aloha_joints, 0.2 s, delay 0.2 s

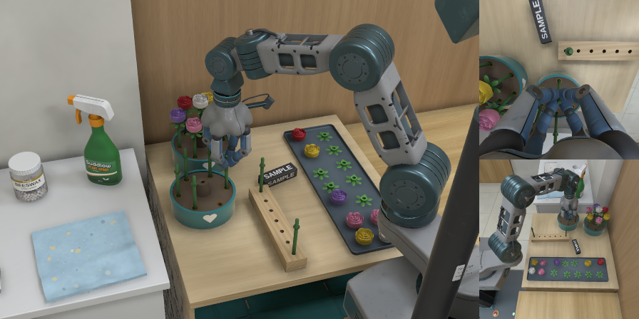R joints -13 -31 25 90 0 66 -93, 522 329 143, 0 0 -100, -73 68 0, 3, tips 0 -11 158, 11 0 157, 0 11 158, -11 0 158. Torso joints 534. Base. Camera -561 643 1059, 74 -24 -63, -29 -96 2
[-0.227, -0.546, 0.431, 1.563, 0.003, 1.148, -1.623, 0.02, 0.000, -0.011, 0.158, 0.011, 0.000, 0.157, 0.000, 0.011, 0.158, -0.011, 0.000, 0.158, 0.534, 0.000, 0.000, 0.000]

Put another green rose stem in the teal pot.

[-0.226, -0.547, 0.433, 1.567, 0.003, 1.140, -1.622, 0.07, 0.000, -0.015, 0.158, 0.016, 0.000, 0.158, 0.000, 0.016, 0.158, -0.016, 0.000, 0.158, 0.534, 0.000, 0.000, 0.000]
